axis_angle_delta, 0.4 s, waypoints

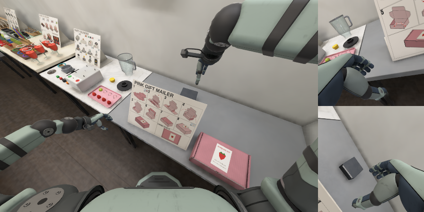R 521 -172 1158, -9 2 -100, 95 -30 -10, 70, tips 12 -2 104, 17 80 106, 3 81 105, -10 81 102. L 435 305 881, -3 -42 -91, -100 9 -1, 52, tips 13 -7 104, 18 -72 105, 3 -72 105, -11 -73 102. Base. Head 0 52. Camera 129 2 1451, 61 0 -79, 0 -100 0

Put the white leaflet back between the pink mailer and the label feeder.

done
